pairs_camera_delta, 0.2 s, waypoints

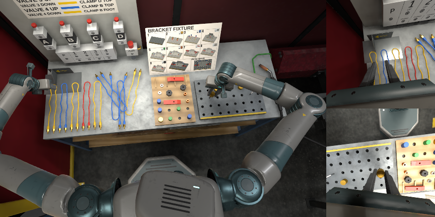R 275 -82 1169, -2 30 95, -99 -16 3, 29. L -627 -116 1168, -5 -1 100, 99 -9 4, 34. Base. Camera 1199, 2 -29 -96

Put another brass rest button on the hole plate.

R: position x=+56 y=+3 z=+59 rotation rx=+0.5 ry=+0.1 rz=+0.0 grip=-29 | L: position x=+0 y=+0 z=+1 rotation rx=-0.2 ry=+0.0 rz=+0.2 | base forward=+0 left=+0 turn_left=+0.0
